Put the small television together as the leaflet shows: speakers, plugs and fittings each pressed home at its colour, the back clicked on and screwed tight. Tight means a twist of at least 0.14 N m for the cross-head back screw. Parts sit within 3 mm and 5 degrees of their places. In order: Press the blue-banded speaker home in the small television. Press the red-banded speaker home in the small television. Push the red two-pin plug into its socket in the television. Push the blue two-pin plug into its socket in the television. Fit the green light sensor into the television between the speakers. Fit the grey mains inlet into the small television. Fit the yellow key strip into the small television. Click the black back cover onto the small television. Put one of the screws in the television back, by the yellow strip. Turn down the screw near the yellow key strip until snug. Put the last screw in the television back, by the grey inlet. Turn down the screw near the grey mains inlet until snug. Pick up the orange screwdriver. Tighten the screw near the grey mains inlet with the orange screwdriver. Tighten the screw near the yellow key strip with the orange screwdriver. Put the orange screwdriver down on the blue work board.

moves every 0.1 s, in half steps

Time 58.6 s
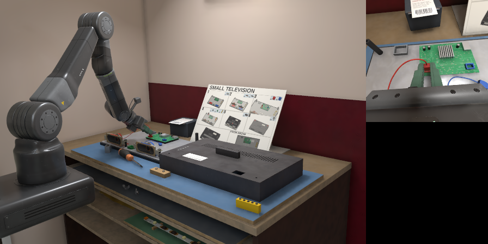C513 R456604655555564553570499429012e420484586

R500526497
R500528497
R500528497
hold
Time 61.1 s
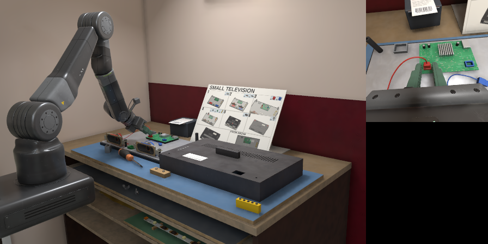C513 R455605654555564553570499429022e420483585

R480476480494500498500
R483476482487502490500
R490482487478506486500
R494490495472510484500
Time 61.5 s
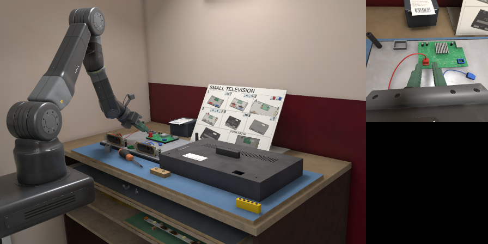C513 R452600651561566544568485428022e412479585

R497494498468512486500
R500496497464512491500
R501496496466514499500
R501496496467514510500
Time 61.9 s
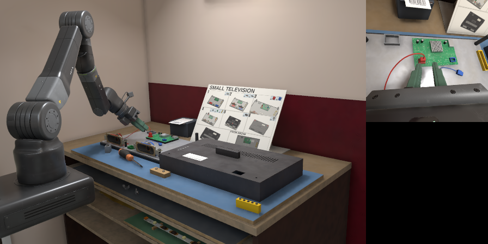C513 R452599651566572520560465428022e401481590

R500496497470514520500
R500496497475514534500
R498496496480512543500
R498488496490508553500
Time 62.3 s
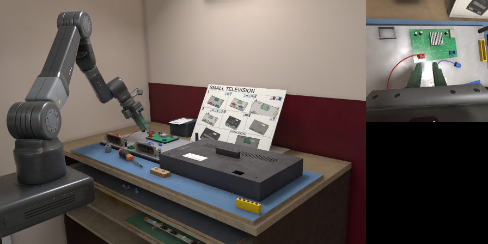C513 R452599650550587503562467429022e399481591

R498476496499504557500
R500458497509498552500
R498446499513496540500
R498452499512498524500
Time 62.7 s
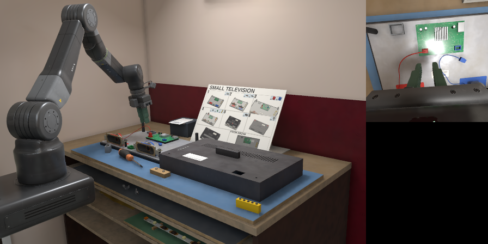C513 R452591650515599507570494428022e406476583

R497468498507500510500
R500484497502500504500
hold
hold
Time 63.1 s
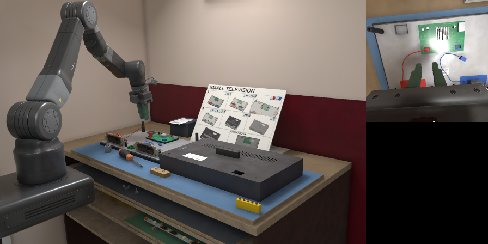C513 R452587650510599510570500428022e407474581

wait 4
R498500496
hold
R500498497
hold
hold
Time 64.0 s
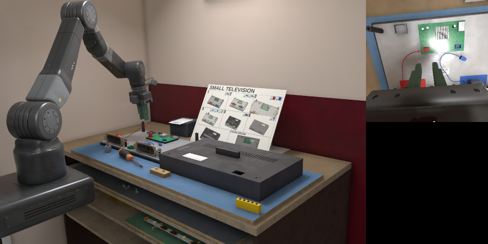C513 R451587650510599510570500428022e407474581

R501494498
R500480497e500484500
R500464497e500466500
R500452497e500456500
